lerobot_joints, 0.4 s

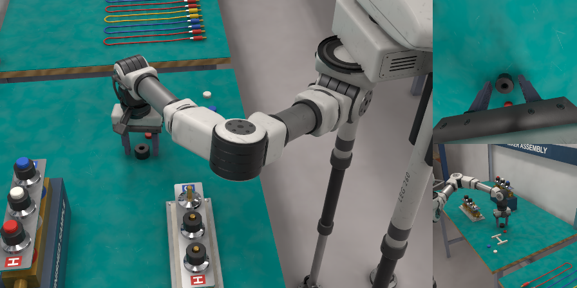R joints -40 103 93 114 79 82 35, 669 -134 20, 0 0 -100, 95 -31 0, 56. Torso joints 575. Base. Camera 747 893 959, -18 -72 -67, -97 25 0
{"j1.pos": -39.8, "j2.pos": 103.1, "j3.pos": 92.9, "j4.pos": 113.9, "j5.pos": 79.0, "j6.pos": 82.3, "j7.pos": 34.8, "grip.pos": 51, "t1.pos": 575.2, "forward.pos": 0.0, "left.pos": 0.0, "turn_left.pos": 0.0}

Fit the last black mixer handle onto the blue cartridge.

{"j1.pos": -39.7, "j2.pos": 103.1, "j3.pos": 92.9, "j4.pos": 113.9, "j5.pos": 79.0, "j6.pos": 82.3, "j7.pos": 34.7, "grip.pos": 23, "t1.pos": 575.2, "forward.pos": -0.1, "left.pos": 0.2, "turn_left.pos": 0.0}
